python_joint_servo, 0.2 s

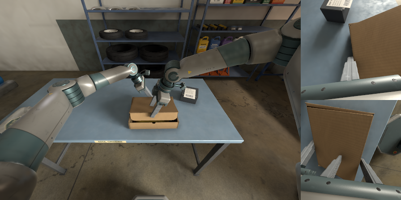R joints 112 25 -118 112 -79 48 -11, 558 -10 126, 8 31 -95, -100 -2 -9, 69. L joints 80 18 -85 64 102 -66 -48, 750 -8 51, 2 -50 -87, -100 -3 0, 0. Torso joints 648. Base. Head 0 42. Camera 140 0 580, 74 0 -67, 0 -100 0
right.servo_j([1.960, 0.431, -2.056, 1.962, -1.378, 0.829, -0.193])
right.gripper.move(0.069)
left.servo_j([1.404, 0.310, -1.484, 1.110, 1.787, -1.155, -0.837])
left.gripper.move(0.000)
torso.move(0.648)
base.move(0.000, 0.000, 0.000)
head.move(0.001, 0.733)

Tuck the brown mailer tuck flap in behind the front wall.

right.servo_j([1.970, 0.422, -2.090, 1.994, -1.464, 0.788, -0.125])
right.gripper.move(0.068)
left.servo_j([1.402, 0.308, -1.484, 1.108, 1.790, -1.158, -0.839])
torso.move(0.649)
